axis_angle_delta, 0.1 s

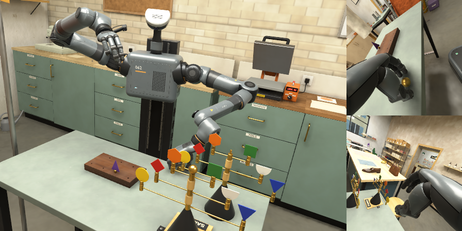R 553 -3 469, 26 45 -85, 83 34 44, 46, tips 17 16 123, 26 78 124, 6 78 124, -13 40 67. L 457 255 19, 0 1 -100, -29 96 1, 46, tips 17 -15 123, 26 -78 125, 6 -78 124, -13 -40 66. Camera 1489 381 645, -92 -16 -35, -21 97 10

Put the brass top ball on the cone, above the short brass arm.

right position: 0.0 0.0 0.0; gripper: 4.7; thumb: 0.0 -0.1 0.0; index: 0.0 0.0 0.0; middle: 0.0 0.0 0.0; ring: 0.0 0.0 -0.1
left position: 0.0 0.0 0.0; gripper: 4.1; thumb: 0.0 -0.4 0.0; index: 0.0 0.4 0.0; middle: 0.0 0.3 0.0; ring: 0.0 0.0 0.0
